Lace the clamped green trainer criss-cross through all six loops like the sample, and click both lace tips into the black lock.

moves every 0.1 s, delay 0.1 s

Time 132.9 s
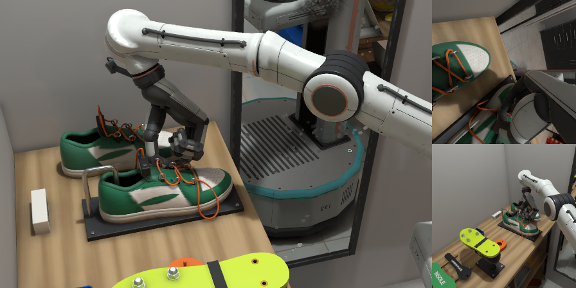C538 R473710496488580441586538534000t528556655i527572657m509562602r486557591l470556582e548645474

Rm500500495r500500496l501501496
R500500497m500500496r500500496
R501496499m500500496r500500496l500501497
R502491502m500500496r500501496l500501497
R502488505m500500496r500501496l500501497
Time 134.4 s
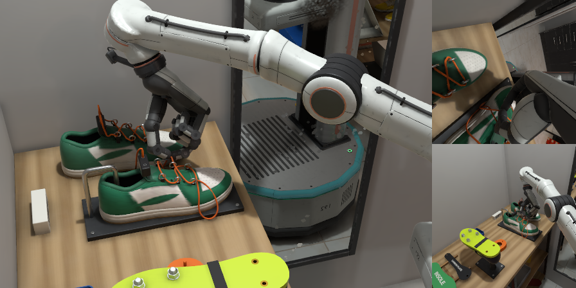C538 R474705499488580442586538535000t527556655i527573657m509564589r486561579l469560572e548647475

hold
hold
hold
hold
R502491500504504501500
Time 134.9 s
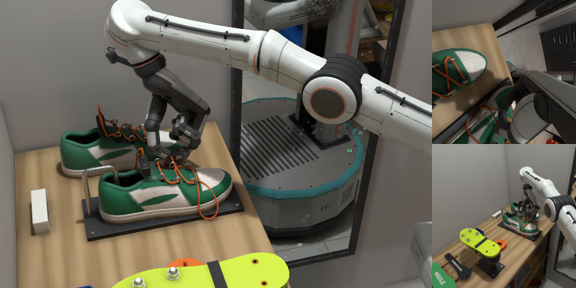C538 R474705499488580442586538535000t527556655i527573657m509564589r486561579l469560572e548647475

R503484501508507503500t498508496i502493495
R505481502511508504500t498509495i502491494
R505484502512509503500t498511494i502490493
R504484501513510503500t498512494i502488493
R505483500513510503500t499513493i503487492
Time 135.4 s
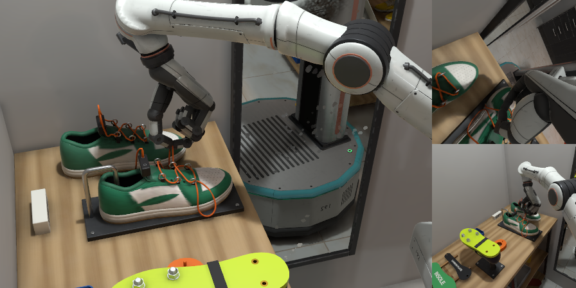C538 R475698501476589460589536528000t527556655i527573657m509564589r486561579l469560572e557625469

R505481500513509503500t499515492i503485491
R505480501511509503500t499516491i503485490
R506479501506511504500
R508479502500513507500t498512494i502488493r499501499
R509476502496518508500t498510495i501490494
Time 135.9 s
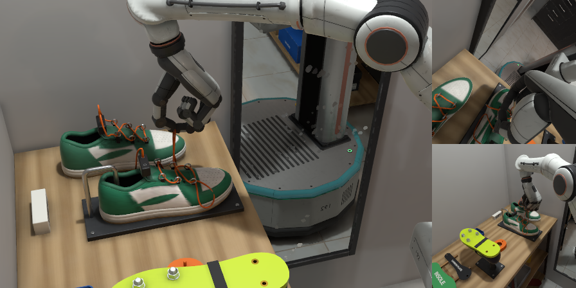C538 R477688502463591480590540515000t528556655i528573657m509564589r486561579l469560572e566611464

R510472501494523508500t498508495i501491495
R510472499493526507500t498510494i501490494
R511474496492527504500t499512494i503489493
R513480492491527501500t499513493i503487492
R514485488490527500500t499515492i502486491
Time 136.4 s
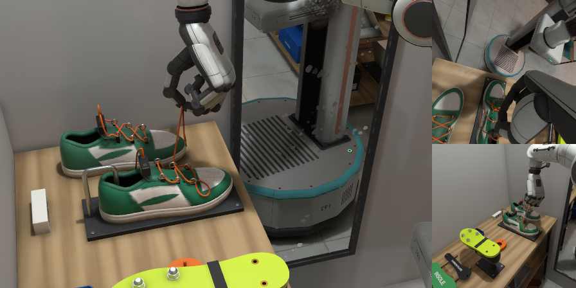C538 R482674501446584494581549467000t528556656i530573657m509564589r485561579l469560572e578601463

R515489485489527499500t498516491i500485490
R515492483489526498500
R513496483488526496500
R513498484487526495500
R512501484487526494500
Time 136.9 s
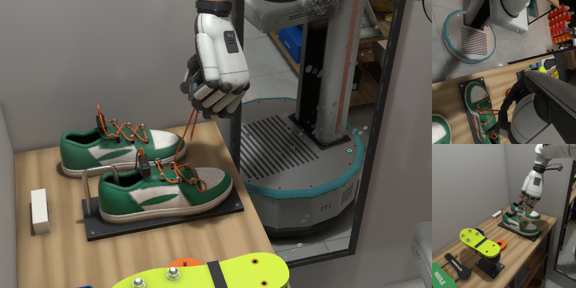C538 R489671493449586505553535423000t527556655i527573657m509564589r485561579l469560572e588595460

R511503483488526494500
R510505483488525493500
R510505483488525492500
R510506483489525492500
R510506483489525492500
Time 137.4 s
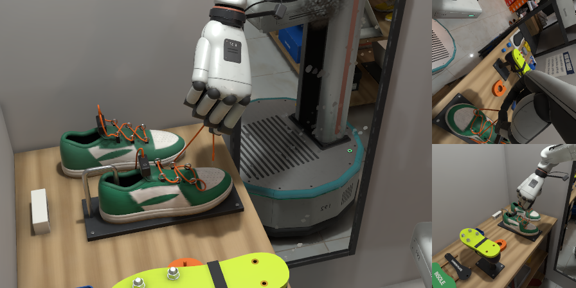C538 R494674484465593507511512401000t526556655i527573657m509564589r485561579l469560572e594592458

R511506483490525491500
R512507482491525490500
R512509480493525489500
R512510481494524489500
R508506487496516493500
